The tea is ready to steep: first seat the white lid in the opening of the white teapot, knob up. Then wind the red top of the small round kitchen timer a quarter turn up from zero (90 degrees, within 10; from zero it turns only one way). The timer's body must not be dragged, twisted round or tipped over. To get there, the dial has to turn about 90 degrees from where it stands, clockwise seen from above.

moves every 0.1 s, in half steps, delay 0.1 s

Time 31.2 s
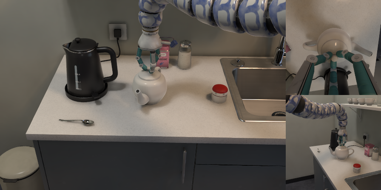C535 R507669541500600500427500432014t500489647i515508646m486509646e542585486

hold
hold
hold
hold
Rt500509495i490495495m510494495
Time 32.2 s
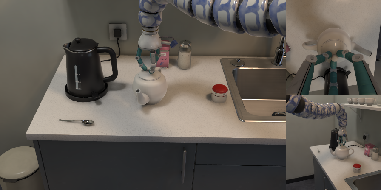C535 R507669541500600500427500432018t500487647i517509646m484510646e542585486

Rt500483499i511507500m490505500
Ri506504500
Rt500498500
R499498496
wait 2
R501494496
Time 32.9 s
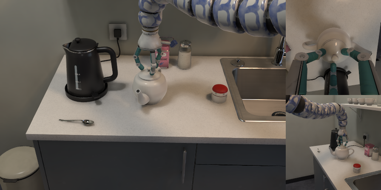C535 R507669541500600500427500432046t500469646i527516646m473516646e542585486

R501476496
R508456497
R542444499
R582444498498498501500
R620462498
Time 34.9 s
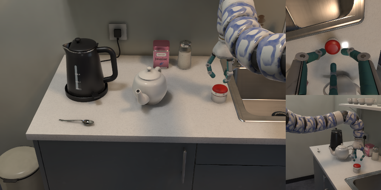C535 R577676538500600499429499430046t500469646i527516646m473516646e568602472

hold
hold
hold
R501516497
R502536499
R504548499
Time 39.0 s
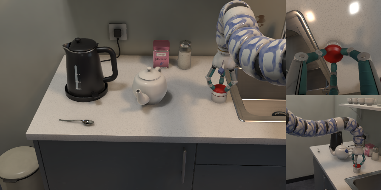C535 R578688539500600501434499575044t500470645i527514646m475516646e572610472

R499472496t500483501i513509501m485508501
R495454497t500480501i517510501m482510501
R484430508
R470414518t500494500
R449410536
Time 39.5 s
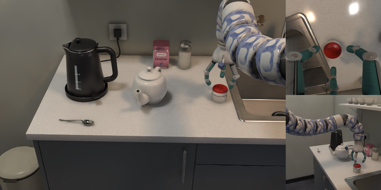C535 R577681539500600501434499575081t500450647i542524647m458524647e570608472

R430418544
R427436545
R436450542m499500500
R458472525
R478484511500502500500
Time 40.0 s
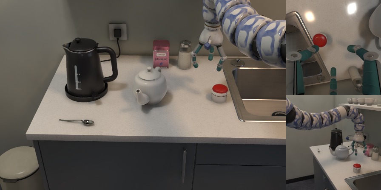C535 R564667548500600500434500575084t500450647i543525647m457525647e567596481

hold
hold
hold
hold
hold
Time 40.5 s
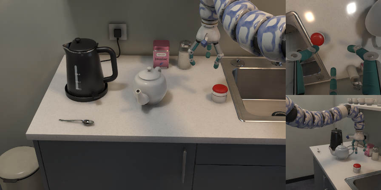C535 R562666549500600500435500576084t500450647i543525647m456525647e567594483

hold
hold
hold
hold
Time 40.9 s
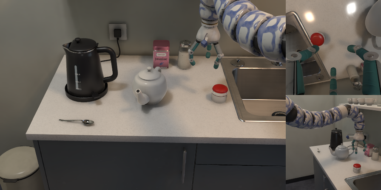C535 R562666549500600500435500576084t500450647i543525647m456525647e567594483

hold
hold
hold
hold
hold
hold
R501498496
done
